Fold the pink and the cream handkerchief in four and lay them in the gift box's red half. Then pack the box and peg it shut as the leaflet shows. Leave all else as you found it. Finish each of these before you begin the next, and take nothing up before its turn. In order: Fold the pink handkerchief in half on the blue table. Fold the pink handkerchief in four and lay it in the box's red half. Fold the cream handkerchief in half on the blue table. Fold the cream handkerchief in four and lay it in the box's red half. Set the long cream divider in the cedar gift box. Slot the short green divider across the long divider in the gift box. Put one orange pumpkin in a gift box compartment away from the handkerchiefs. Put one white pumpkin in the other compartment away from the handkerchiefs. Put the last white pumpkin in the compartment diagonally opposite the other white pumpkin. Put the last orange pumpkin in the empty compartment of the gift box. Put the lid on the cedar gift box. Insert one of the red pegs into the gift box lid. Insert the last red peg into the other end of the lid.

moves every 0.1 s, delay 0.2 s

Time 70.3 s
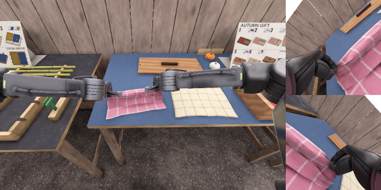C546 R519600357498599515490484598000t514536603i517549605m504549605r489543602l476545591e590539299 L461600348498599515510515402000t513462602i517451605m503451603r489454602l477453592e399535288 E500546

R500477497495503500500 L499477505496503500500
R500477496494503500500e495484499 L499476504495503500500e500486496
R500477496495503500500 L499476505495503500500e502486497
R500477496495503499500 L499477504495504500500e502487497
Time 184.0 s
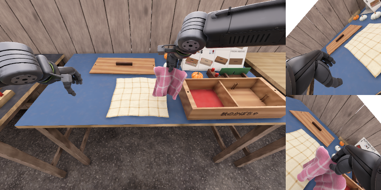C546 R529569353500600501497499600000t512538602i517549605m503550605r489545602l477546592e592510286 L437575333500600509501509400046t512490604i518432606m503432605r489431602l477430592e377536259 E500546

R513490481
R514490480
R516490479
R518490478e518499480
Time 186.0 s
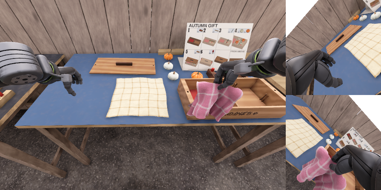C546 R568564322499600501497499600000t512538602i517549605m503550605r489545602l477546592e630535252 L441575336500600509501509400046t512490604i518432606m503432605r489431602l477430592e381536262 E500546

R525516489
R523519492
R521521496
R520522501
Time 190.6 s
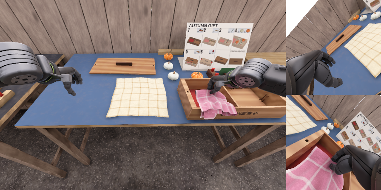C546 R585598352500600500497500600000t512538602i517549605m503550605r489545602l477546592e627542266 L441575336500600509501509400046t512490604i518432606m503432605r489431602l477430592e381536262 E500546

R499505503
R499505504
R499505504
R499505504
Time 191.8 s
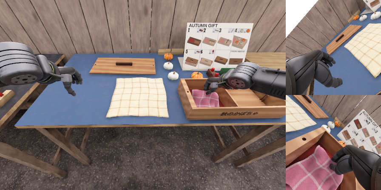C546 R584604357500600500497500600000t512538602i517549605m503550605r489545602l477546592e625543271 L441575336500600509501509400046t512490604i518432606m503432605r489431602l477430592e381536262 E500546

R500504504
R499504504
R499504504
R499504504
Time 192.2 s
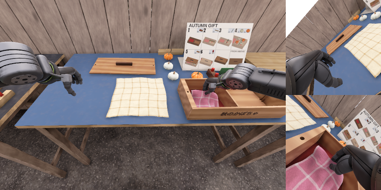C546 R584606359500600500497500600000t512538602i517549605m503550605r489545602l477546592e624543273 L441575336500600509501509400046t512490604i518432606m503432605r489431602l477430592e381536262 E500546

R500504504
R500504504
R499504504
R499504504
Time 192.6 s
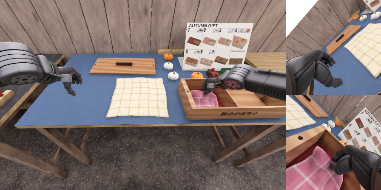C546 R584607360500600500497500600000t512538602i517549605m503550605r489545602l477546592e623544274 L441575336500600509501509400046t512490604i518432606m503432605r489431602l477430592e381536262 E500546

R499504504
R500504504
R500503505
R500503505
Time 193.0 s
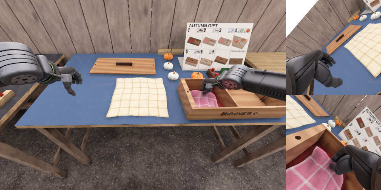C546 R584609362500600500497500600000t512538602i517549605m503550605r489545602l477546592e622544276 L441575336500600509501509400046t512490604i518432606m503432605r489431602l477430592e381536262 E500546

R499503505
R499503505
R500503505
R500503505
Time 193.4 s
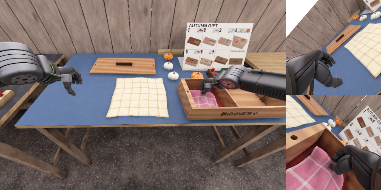C546 R584610364500600500497500600000t512538602i517549605m503550605r489545602l477546592e621544278 L441575336500600509501509400046t512490604i518432606m503432605r489431602l477430592e381536262 E500546

R499503505
R500502504
R500501502
hold
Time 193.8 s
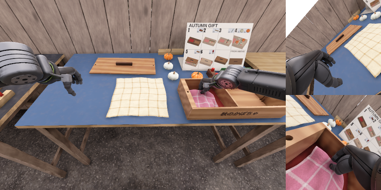C546 R583611366500600500497500600000t512538602i517549605m503550605r489545602l477546592e620545280 L441575336500600509501509400046t512490604i518432606m503432605r489431602l477430592e381536262 E500546

hold
R500500500499500500500
R500501501498500500500
R500502501497501500500
R499502501496501500500
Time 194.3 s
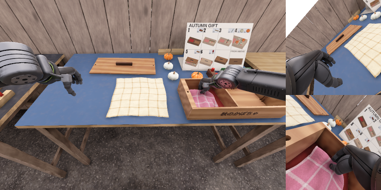C546 R584612366500600500497500600000t512538602i517549605m503550605r489545602l477546592e620545280 L441575336500600509501509400046t512490604i518432606m503432605r489431602l477430592e381536262 E500546

R499502501
R500502500498500500500
R500501499499500500500i500490497
hold
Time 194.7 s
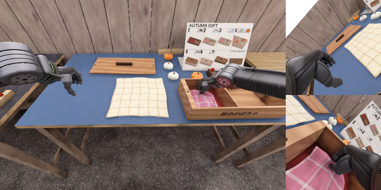C546 R583613367500600496498504600000t512538602i517549605m503550605r489545602l477546592e618545282 L441575336500600509501509400046t512490604i518432606m503432605r489431602l477430592e381536262 E500546

R500499498t502506498i500493498m500497499r500501500l500502500
Rt501496501i500499499m500501500r500505500l500505500
R500499498t500489502i500503500m500503501r500508500l500506500
Rt500487502i500504500l500507500
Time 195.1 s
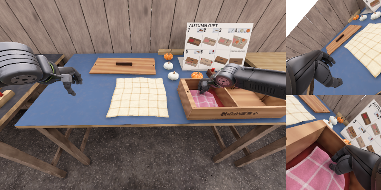C546 R583613367500600495498505600000t512538602i518549605m503550605r489546602l477548592e618545282 L441575336500600509501509400046t512490604i518432606m503432605r489431602l477430592e381536262 E500546

Rt500490502
Ri500503500m500502500r500502500l500504500
R500499498t500497500i500503500m500503500r500503500l500503500
Rt500498500
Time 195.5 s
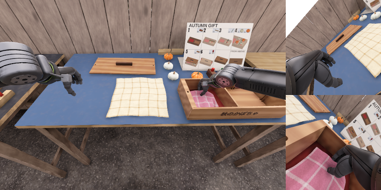C546 R583613367500600495498505600015t512525605i518553605m503553605r489553602l476555592e619545282 L441575336500600509501509400046t512490604i518432606m503432605r489431602l477430592e381536262 E500546

hold
Rt500497500i500502500m500502500r500503500l500503500
Ri500502500m500502500
R500499498i500502500
hold
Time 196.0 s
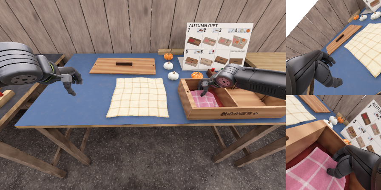C546 R583613366500600495498505600021t512522604i518556605m503556605r489557602l476559592e619545282 L441575336500600509501509400046t512490604i518432606m503432605r489431602l477430592e381536262 E500546

Rt500498500i500503500m500503500r500502500l500502500
Rt500497500
R500500498
hold
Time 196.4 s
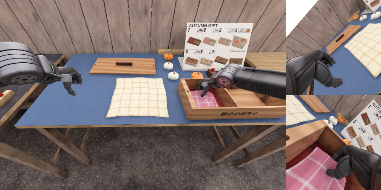C546 R583613366500600495498505600025t512521604i518558605m503558605r489559602l476560592e619545282 L441575336500600509501509400046t512490604i518432606m503432605r489431602l477430592e381536262 E500546

R500499498
R500497499
R500493499
R499488499
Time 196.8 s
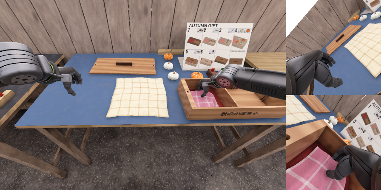C546 R583613366500600495498505600028t512519604i518560605m503560605r489559602l476561592e619545281 L441575336500600509501509400046t512490604i518432606m503432605r489431602l477430592e381536262 E500546

R499482498
R498475498501500500500
R497470498
R495466498502501500500
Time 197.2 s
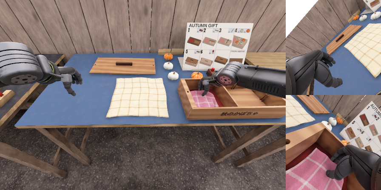C546 R583609366500600495498505600028t512519604i518560605m503560605r489559602l476561592e620543280 L441575336500600509501509400046t512490604i518432606m503432605r489431602l477430592e381536262 E500546

R493463498
R490462499e498485498
R487462499501500500500i500501500m500501500r501502500l501502500e495484502
R482464499502500500500e493484504
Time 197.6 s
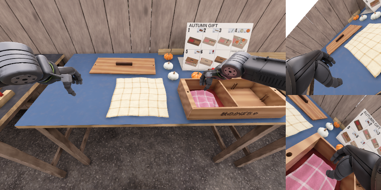C546 R581595365500600497499503600028t512519604i518560605m503560605r489559602l476561592e620539279 L441575336500600509501509400046t512490604i518432606m503432605r489431602l477430592e381536262 E500546

R476467499t501498500i500502500m500502500r500502500l500502500
R470473500502501500500m500501500
R466480500t500498500i500502500m500502500r500502500l500502500
R463488501502501500500m500501500r500501500
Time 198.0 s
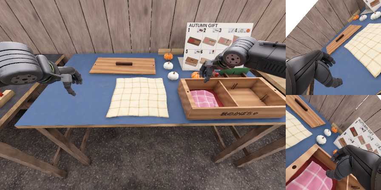C546 R575585365500600499499501600030t513518604i518561605m503561605r490562602l477563592e617534280 L441575336500600509501509400046t512490604i518432606m503432605r489431602l477430592e381536262 E500546

R460494501t500498500i500502500m500502500r500502500l500502500
R459499501502500500500i500501500e479490520
R460502501t500498500i500501500m500502500r500502500l500502500
R460504501502500500500i500501500
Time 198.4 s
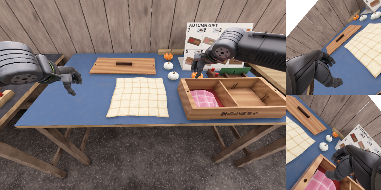C546 R558580364500600501500499600034t513516604i518563605m503563605r489563602l477565592e608530285 L437575333500600509501509400046t512490604i518432606m503432605r489431602l477430592e377535259 E500546

R461506501t500498500i500502500r500502500l500502500
R461508502502501500500m500501500r500501500
R462509502t500498500i500502500m500502500r500502500l500502500
R465509502l500501500e474498518
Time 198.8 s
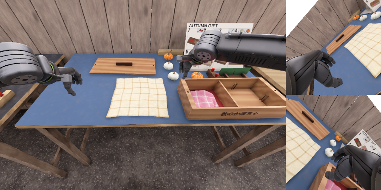C546 R544582365500600503500497600037t512514604i518565605m503565605r489565602l477567592e600529292 L437575333500600509501509400046t512490604i518432606m503432605r489431602l477430592e377536259 E500546

R468509501501500501500t500498500l500501500
R473508501i500501500
R477507500
R484505500
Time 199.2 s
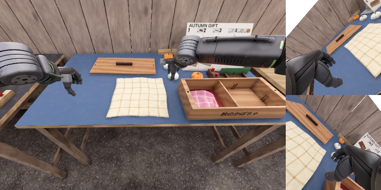C546 R530586366500600504501496600041t512512604i518566605m503566606r489567602l477568592e591529297 L437575333500600509501509400046t512490604i518432606m503432605r489431602l477430592e377536259 E500546

R490503500
R495501499
hold
hold
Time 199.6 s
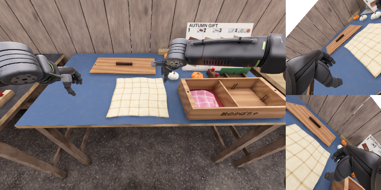C546 R526588367500600504501496600042t512512604i518567605m503566606r489567602l477568592e588529300 L437575333500600509501509400046t512490604i518432606m503432605r489431602l477430592e377535259 E500546

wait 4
R502500499
hold
hold
hold
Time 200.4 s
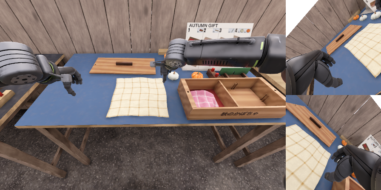C546 R526588366500600504501496600042t512512604i518567605m503566606r489567602l477568592e588529300 L437575333500600509501509400046t512490604i518432606m503432605r489431602l477430592e377536259 E500546

R500500499 L503501501
R500502499 L505503504
R500506500 L509506509
R500510500 L513509513499500500500
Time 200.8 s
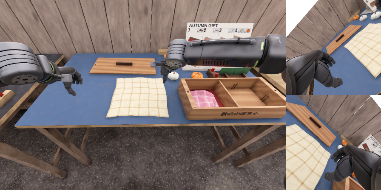C546 R525588366500600504500496600042t512512604i518567605m503566606r489567602l477568592e588529300 L438576334500600509502509400046t512490604i518432606m503432605r489431602l477430592e378535260 E500546

R500513500 L517513518
R500515500m500501500r500501500l500501500 L520516522t500499500
R500517500 L522518524499501500500
R500517500e496506504 L523520524
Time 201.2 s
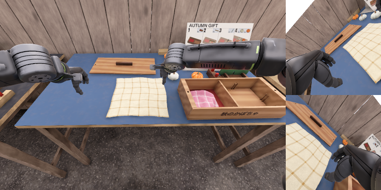C546 R525592367500600504500496600042t512512604i518567605m503567606r489567602l477569592e588532301 L443580340500600508502508400046t512490604i518432606m503432605r489431602l477430592e382532268 E500546

R500518499 L523521524
R500518499i500501500 L523522524500500500500
R499518499 L522523524e525500531
R499518500 L521525523499500500500
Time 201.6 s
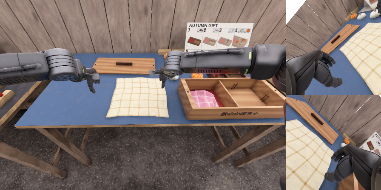C546 R525599367500600504501496600042t512512604i518567605m503567606r489567602l477569592e587534302 L450587349499600506501506400046t512489604i518432606m503432605r489431602l477430592e390531279 E500546

R499518500 L520526522
R500517500t500499500 L519527521499500499500i500501500m500501500r500501500l500501500
R500518499500500499500 L518529520
R500518499 L517530519
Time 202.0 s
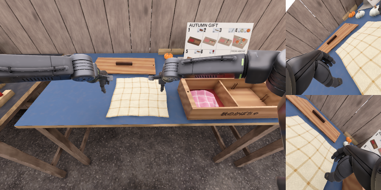C546 R525606367500600504500496600043t512512604i518567605m503567606r489567602l477569592e586538303 L458598358500600505501505400045t512489604i518432606m503432605r489432602l477430592e398532289 E500546

R500518499 L515531517499501500500e523514522
R500517499 L513531515
R500514499 L511529512
R500513499 L508525509
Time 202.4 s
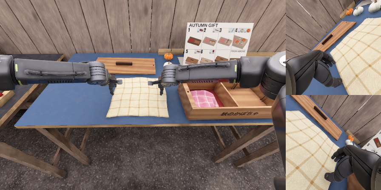C546 R525612367501600504500496600043t512511604i518567605m503567606r489567602l477569592e585541304 L463608364500600503500503400045t512489604i518433606m503432605r489432602l477431592e405537297 E500546

R500509499 L505518505
R500506499 L503512503
L502506501
hold
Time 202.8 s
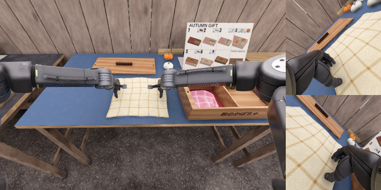C546 R528616369501600504501496600043t512511604i518567605m503567606r489567602l477569592e588544306 L469615369500600503499503400045t512489604i518433606m503432605r489432602l477431592e412542302 E500546

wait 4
L499499499
hold
R499499499
hold
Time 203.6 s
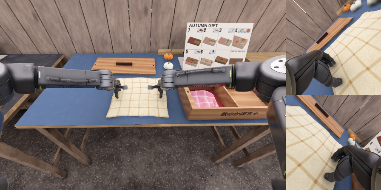C546 R524616367501600504500496600043t512511604i518567605m503567606r489567602l477569592e584544305 L465616367500600503500503400045t512489604i518433606m503432605r489432602l477431592e409543300 E500546

hold
hold
hold
R501501499499499501500 L500501499
R501502499 L500502499
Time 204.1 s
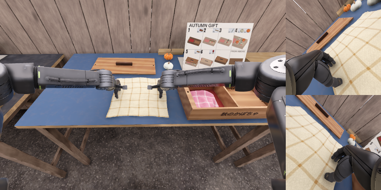C546 R524616367501600504500496600043t512511604i518567605m503567606r489567602l477569592e584544305 L465616367500600503500503400045t512489604i518433606m503432605r489432602l477431592e409543300 E500546

R501502499 L500503499
R500502499 L500503499
R500502499 L500503499
R500503499 L500503499
